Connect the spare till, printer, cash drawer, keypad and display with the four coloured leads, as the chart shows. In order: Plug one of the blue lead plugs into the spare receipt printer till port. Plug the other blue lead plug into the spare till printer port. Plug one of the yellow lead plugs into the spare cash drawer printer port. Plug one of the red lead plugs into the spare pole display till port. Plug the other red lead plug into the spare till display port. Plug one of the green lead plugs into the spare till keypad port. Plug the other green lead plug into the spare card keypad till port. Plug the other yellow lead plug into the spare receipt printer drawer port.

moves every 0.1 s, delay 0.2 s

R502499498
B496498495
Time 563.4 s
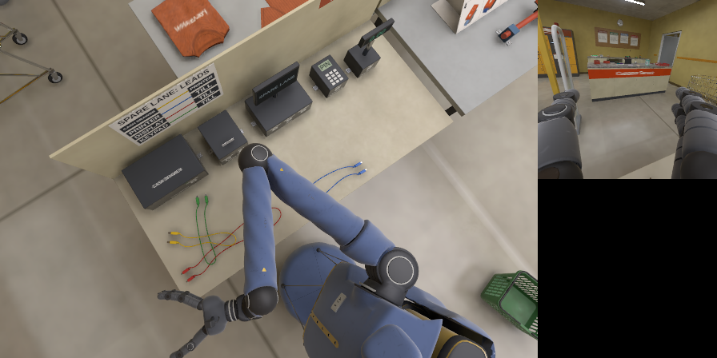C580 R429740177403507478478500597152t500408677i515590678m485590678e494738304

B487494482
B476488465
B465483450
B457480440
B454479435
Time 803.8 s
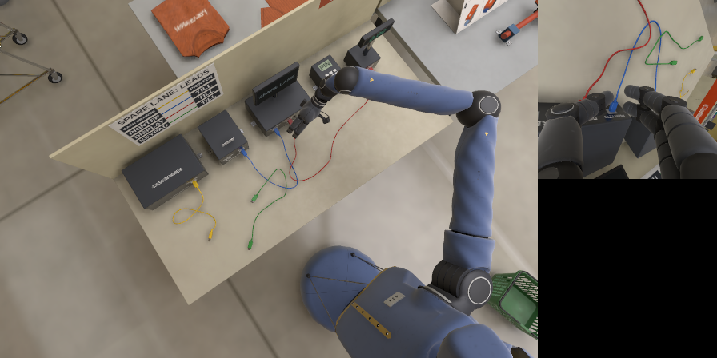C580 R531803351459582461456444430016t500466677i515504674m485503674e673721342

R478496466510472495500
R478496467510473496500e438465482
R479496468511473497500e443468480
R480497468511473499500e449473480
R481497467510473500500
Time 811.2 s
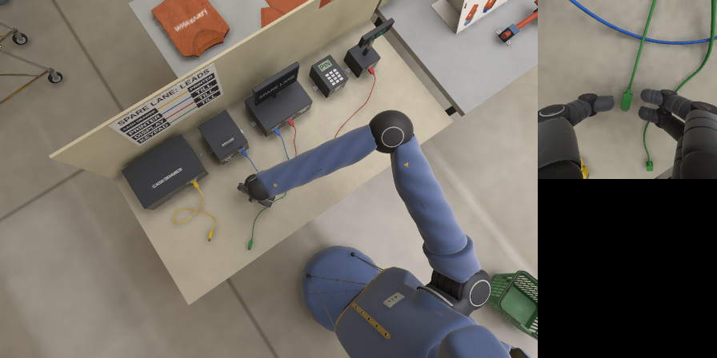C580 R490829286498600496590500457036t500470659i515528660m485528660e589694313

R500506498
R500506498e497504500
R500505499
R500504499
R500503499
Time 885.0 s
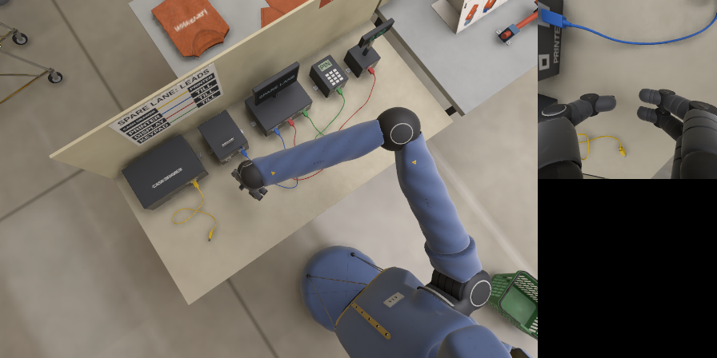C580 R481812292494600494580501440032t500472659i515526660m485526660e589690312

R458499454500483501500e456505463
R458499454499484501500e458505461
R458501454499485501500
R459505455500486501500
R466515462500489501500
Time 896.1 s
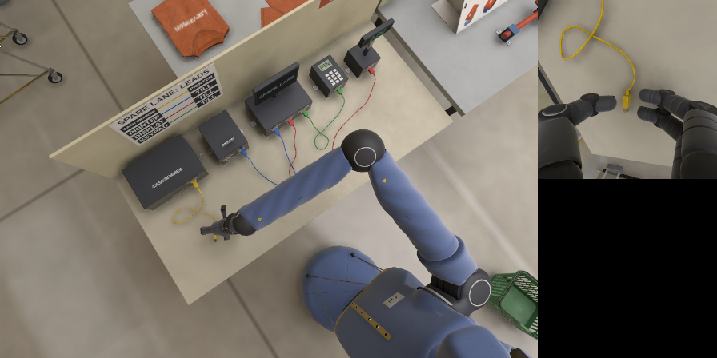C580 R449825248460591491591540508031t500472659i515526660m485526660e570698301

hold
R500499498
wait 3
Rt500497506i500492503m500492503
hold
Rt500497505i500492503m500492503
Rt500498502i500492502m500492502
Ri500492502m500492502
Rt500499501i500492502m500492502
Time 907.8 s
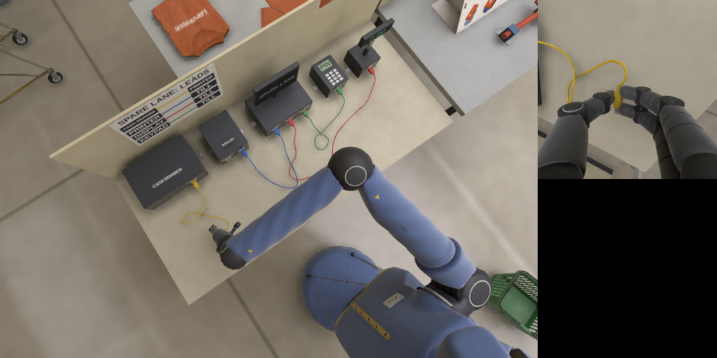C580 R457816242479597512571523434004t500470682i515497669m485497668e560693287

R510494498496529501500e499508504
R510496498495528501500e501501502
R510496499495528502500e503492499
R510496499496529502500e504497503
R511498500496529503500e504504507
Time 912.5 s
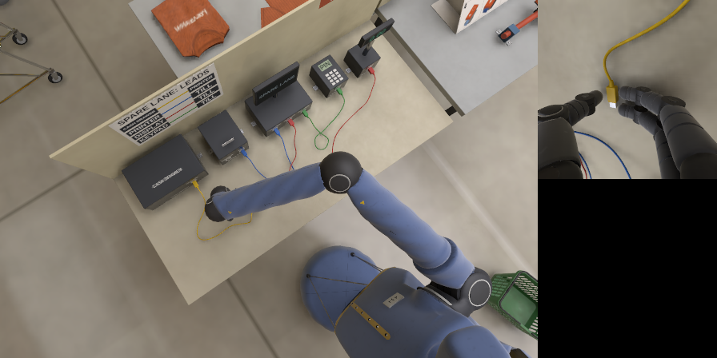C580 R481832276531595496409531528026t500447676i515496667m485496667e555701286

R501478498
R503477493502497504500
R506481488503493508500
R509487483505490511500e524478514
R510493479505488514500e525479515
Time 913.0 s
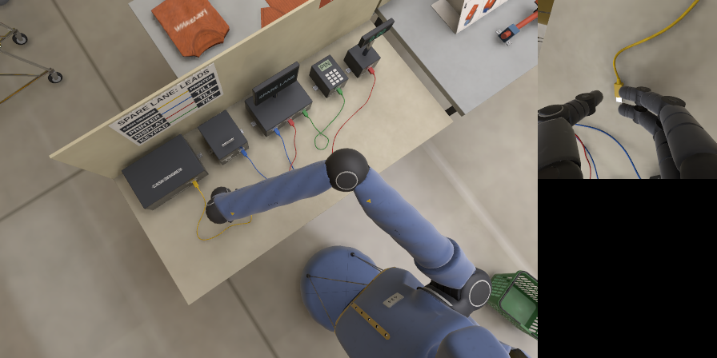C580 R481824275527596499407527526026t500448676i515496667m485496668e558695287

R509496479504489513500e523486515
R508497481503491511500e518492513
R508499483502494507500
R506498485500497504500
R503498492500499502500
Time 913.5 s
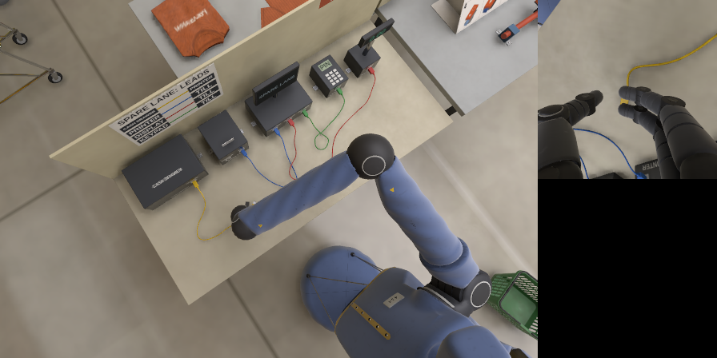C580 R486821265505599510400504508026t500448676i515496667m485496668e570685294

R501499497
R500499498
hold
Rt500507498i500515499m500515498
Rt500512489i500547503m500546502
Rt500504499i500546511m500546511
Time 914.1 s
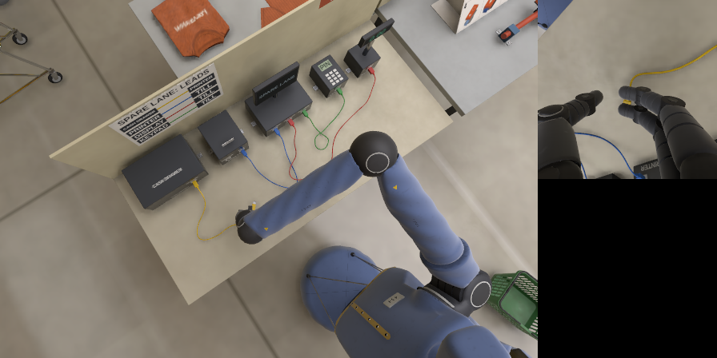C580 R487821263502599510400501507026t500448676i515496667m485496668e572684295

Rt500488504i500545511m500545511
Rt500481506i500533506m500528505
Rt500476502i500530501m500530501
Rt500473500i500523499m500524500
Rt500471500i500525500m500528501
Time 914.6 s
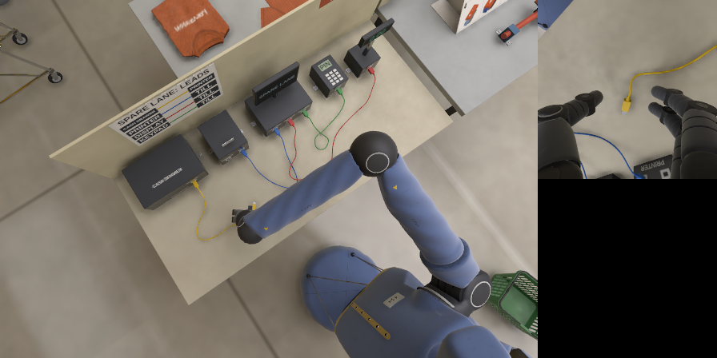C580 R487821263502599510400502507085t500445676i515553678m485552678e572684295

Rt500479500i500515501m500516501
Rt500492501
Rt500501501i500501500m500501500
R500499499500499500500t500517500i500490499m500490499
Rt500510499
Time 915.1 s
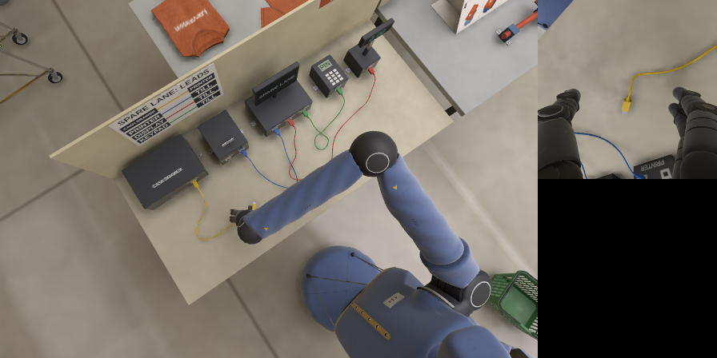C580 R487821263502599510400502507152t500409677i515585679m485585679e572684295

Rt500510498i500490499m500490499
Rt500506499i500489500m500489500
Rt500506500i500488500m500488500
Rt500506500i500488500m500488500
Rt500507500i500488500m500489500
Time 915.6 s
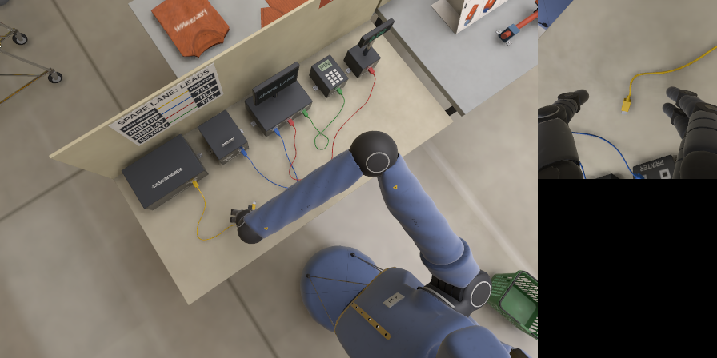C580 R487821263502599510400502506124t500425677i515572678m485572678e573684295

Rt500507500i500488500m500488500
Rt500508500i500488500m500488500
Rt500509500i500488498m500488498
Rt500509500i500488492m500488492
Rt500509500i500488487m500488487
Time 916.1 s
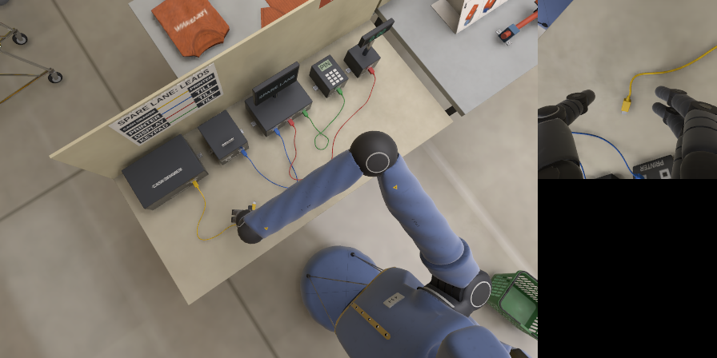C580 R487821263502599510400502506095t500436677i515553678m485553678e573684295

Rt500509500i500488485m500488485
Rt500510497i500489489m500489489
Rt500512491i500490495m500490495
Rt500512486i500498498m500498498
Rt500512485i500496500m500496500
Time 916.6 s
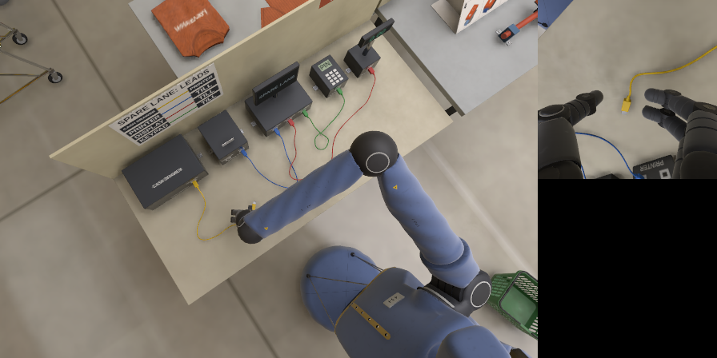C580 R487821263502599510400502506061t500450676i515533662m485533662e573684295

Rt500510490
Rt500508495i500497500m500497500
Rt500506499
Rt500496504i500497499m500497499
Rt500498502i500499500m500499500
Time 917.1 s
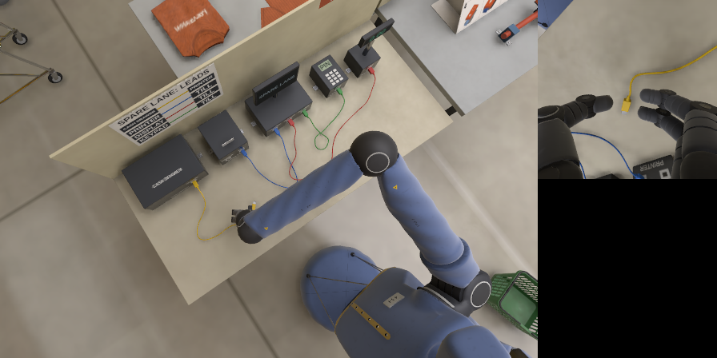C580 R487821263502599510400502506036t500468658i515527660m485527660e573684295

Rt500503499
Rm500501500
hold
hold
hold
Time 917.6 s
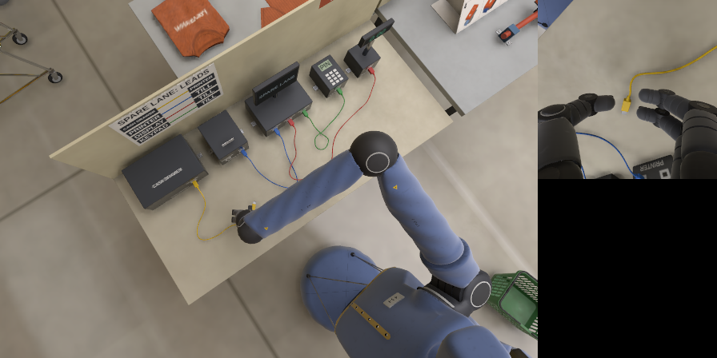C580 R487821263502599510400502506032t500471659i515526660m485526660e573684295

R501502504
R501505509
R501507511
R501507510500501500500
R501507508
R501507506
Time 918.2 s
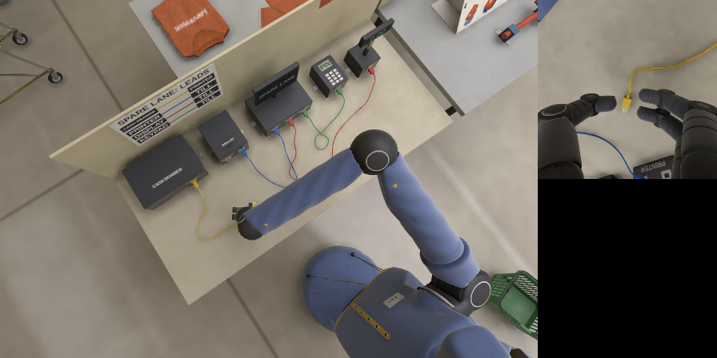C580 R487824266502599510400502506031t500472658i515526660m485526660e573686297

R501507505e498505501
R500506505500501500500
R500506503
R501506503
R500506502
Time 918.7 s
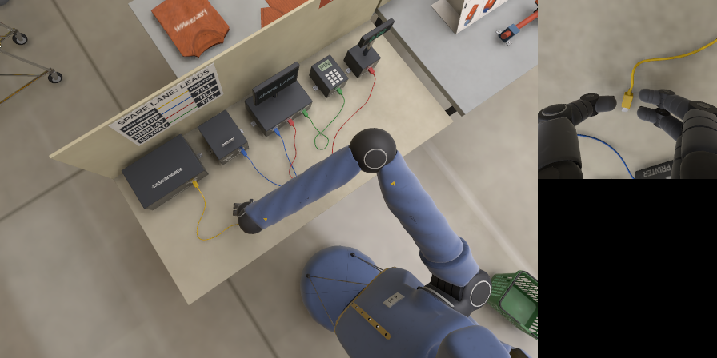C580 R487828270503599510400502507031t500472658i515526660m485526660e573688299

R500506500
R500506499
R500506499
R500505498
R500504498
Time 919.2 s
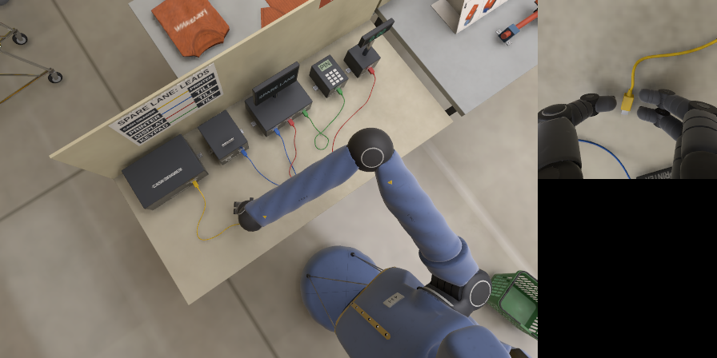C580 R487832272503599510400502508031t500472658i515526660m485526660e573691300

R500503499
R500502499
Ri500501500
hold
Ri500501501
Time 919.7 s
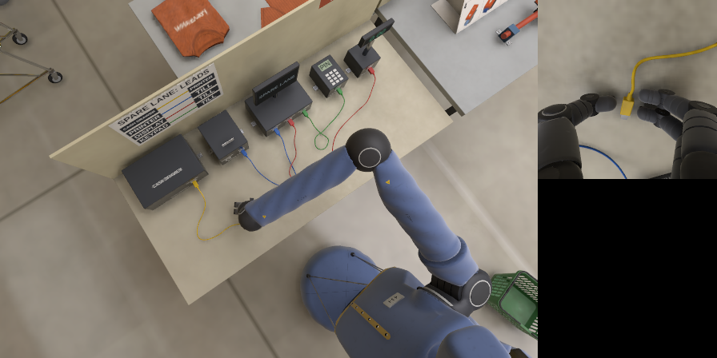C580 R487834271502600510400502508031t500472658i515525659m485526660e572693300

Ri500501501
Rt500504500i500497501m500496500
Rt500505500i500496501m500495500
Rm500495500
Rt500503500i500496501m500495500
Rt500502500i500496501m500495500
Rt500503500i500496501m500495500
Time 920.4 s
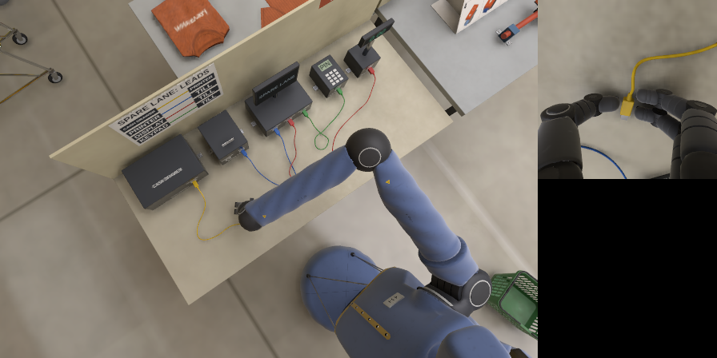C580 R487835271502600510400502508022t500477658i515522659m485521660e572693300

Rt500503500i500496501m500495500
Rt500504500i500496501m500495500
Rt500504500i500496501m500495500
Rt500499500i500495501m500501500
Rt500503498i500498499m500497498
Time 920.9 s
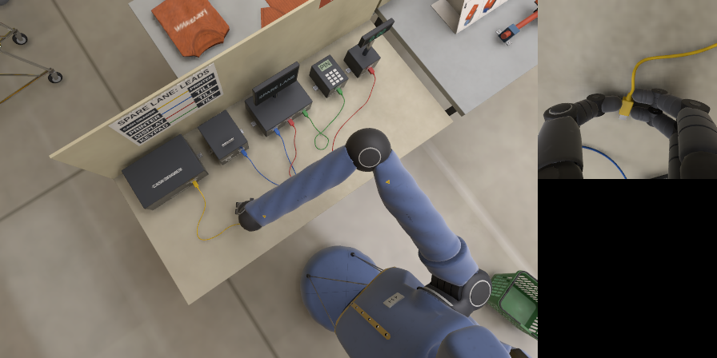C580 R487834271502600510400502508012t500481659i515516660m485515660e572693300

Rt500510494i500493496m500491495
Rt500516491i500489494m500486493
Rt500517491i500488494m500485493
hold
hold
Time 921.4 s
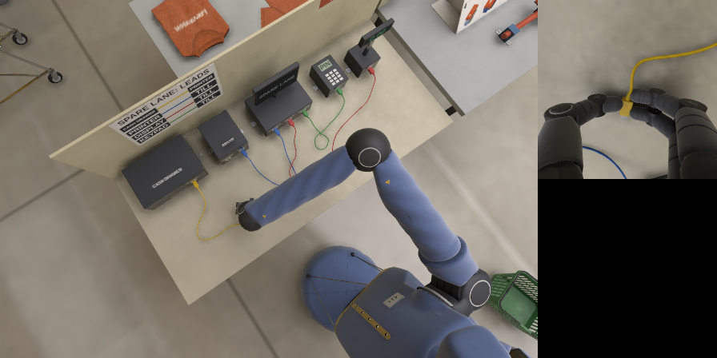C580 R487835271502600510400502508009t500482658i515513659m485514660e572693300

Rt500517490i500488494
Rm500484492
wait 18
R500490500501499501500
R500481502502498502500e505486497
R499474506503496502500
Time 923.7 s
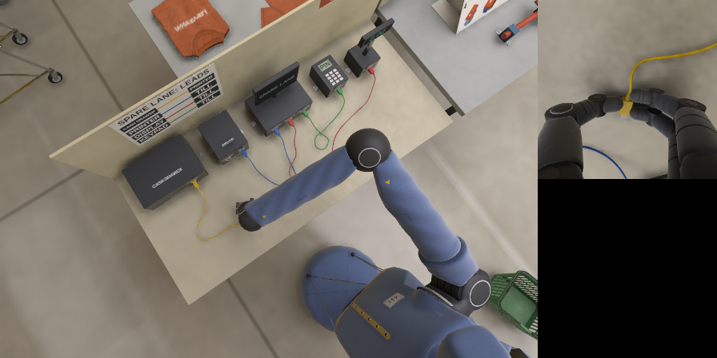C580 R487834271502599510400502508008t500483659i515512659m485515660e572693300

R497472511504492502500
R492475521506486501500
R488482529506480500500e503484492
R486488534505476499500e504488495
R486491536503474499500e508502508
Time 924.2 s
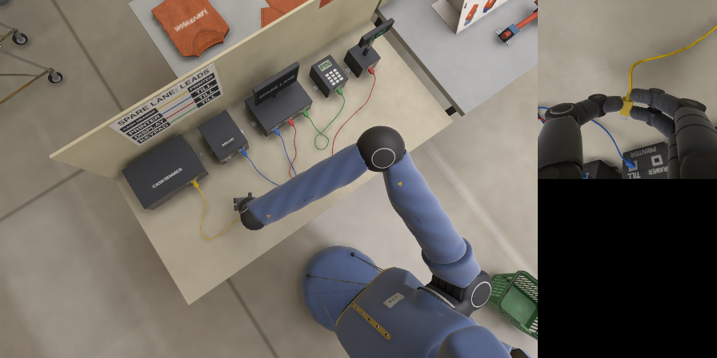C580 R485822279497598517400498490008t500483659i515512659m485515660e576683298

R485494538500473499500e512514520
R485498538497474499500e510517520
R484502536496479499500e506524520
R482505532496484499500e500528517
R483507529497490499500
